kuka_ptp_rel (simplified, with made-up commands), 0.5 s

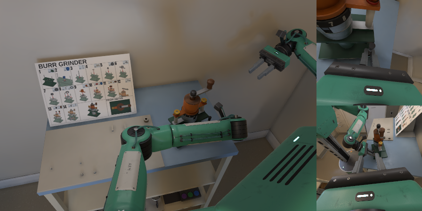R joints 92 48 -83 54 -32 106 -90, 664 -345 303, -30 83 -48, 94 34 0, 36. L joints 73 -8 -92 82 28 -96 -81, 613 -171 67, 70 12 -70, 18 -98 0, 9. Torso joints 587. Base. Camera 26 197 841, 69 -15 -71, -18 -98 3

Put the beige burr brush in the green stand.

L: PTP_REL {A1 -0.48, A2 -0.02, A3 -0.43, A4 -0.44, A5 -0.40, A6 0.56, A7 0.19}
L: GRIP(0.0)
